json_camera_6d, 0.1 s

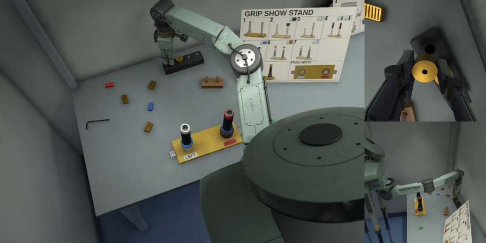R -54 -270 1288, 6 47 88, 17 -87 46, 29. Base. Camera 1893, -6 -47 -88
{"arm": {"position": [-0.054, -0.270, 1.288], "rotation": [-0.983, -0.127, 0.131, 0.173, -0.873, 0.456], "gripper": 0.029}, "base": [0.000, 0.000, 0.000]}

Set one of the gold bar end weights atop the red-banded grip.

{"arm": {"position": [-0.031, -0.248, 1.237], "rotation": [-0.998, -0.006, 0.065, 0.036, -0.880, 0.474], "gripper": 0.001}, "base": [0.000, 0.000, 0.000]}
